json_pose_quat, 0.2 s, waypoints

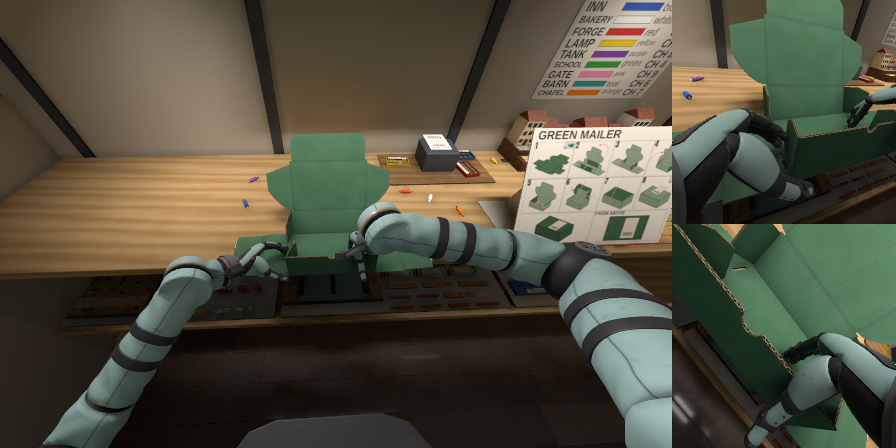R 479 -76 873, -17 -1 -99, 98 14 -17, 81, tips 12 -16 99, 18 88 105, 3 90 105. L 469 95 888, 0 -79 -61, -100 0 0, 57, tips 13 -5 104, 17 -74 106, 4 -74 105. Base. Head -3 39. Camera 143 -3 1364, 69 -4 -72, -5 -100 1
{"right": {"position": [0.479, -0.076, 0.873], "rotation": [0.061, -0.652, -0.754, 0.057], "gripper": 0.081, "thumb": [0.012, -0.016, 0.099], "index": [0.018, 0.088, 0.105], "middle": [0.003, 0.090, 0.105]}, "left": {"position": [0.469, 0.095, 0.888], "rotation": [0.311, 0.635, -0.635, 0.311], "gripper": 0.057, "thumb": [0.013, -0.005, 0.104], "index": [0.017, -0.074, 0.106], "middle": [0.004, -0.074, 0.105]}, "base": [0.000, 0.000, 0.000], "head": [-0.052, 0.679]}

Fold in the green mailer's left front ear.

{"right": {"position": [0.477, -0.077, 0.864], "rotation": [0.076, -0.648, -0.754, 0.070], "gripper": 0.077, "thumb": [0.012, -0.013, 0.101], "index": [0.018, 0.089, 0.104], "middle": [0.005, 0.083, 0.106]}, "left": {"position": [0.461, 0.063, 0.888], "rotation": [0.307, 0.641, -0.634, 0.306], "gripper": 0.049, "thumb": [0.013, -0.011, 0.104], "index": [0.018, -0.073, 0.105], "middle": [0.004, -0.069, 0.105]}}
